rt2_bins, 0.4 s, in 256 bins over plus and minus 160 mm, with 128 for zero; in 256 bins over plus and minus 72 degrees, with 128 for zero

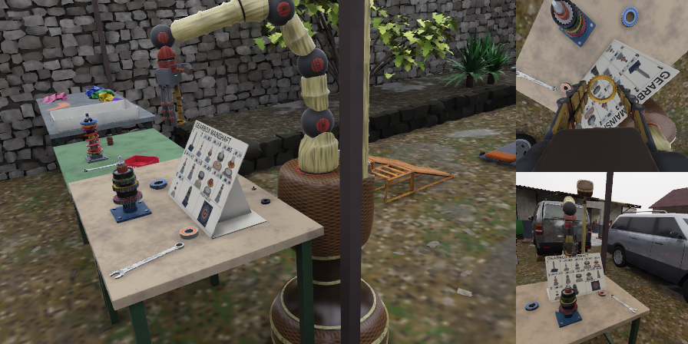R 551 -133 340, -2 1 -100, -73 -68 1, 63. Base. Camera 985 1333 670, -42 -84 -35, -88 48 -7

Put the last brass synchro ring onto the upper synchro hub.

0 201 104 128 128 128 128 150 128 128 128
